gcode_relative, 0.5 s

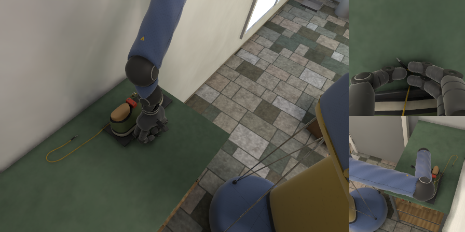R 651 -194 2, 1 1 -100, 74 67 1, 1, tips 0 -12 158, 15 11 160, -15 12 159. Base. Camera 585 218 792, -2 -54 -84, -100 -4 5

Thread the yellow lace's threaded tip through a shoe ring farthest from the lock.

G91 G1 X-0.2 Y0.0 Z-0.4 A0.0 B0.0 C0.0 S0.2
M100 (thumb) 0.0 3.7 0.0
M100 (index) 0.0 -4.3 0.4
M100 (middle) 0.0 1.9 -0.1
